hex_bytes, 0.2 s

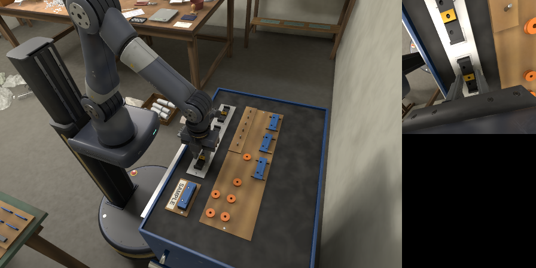R -41 654 487, 0 100 0, 93 0 -37, 30. Base. Camera 678, -5 74 67, 100 7 0

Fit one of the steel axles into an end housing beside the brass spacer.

81080774D7E5813800D5B800800800
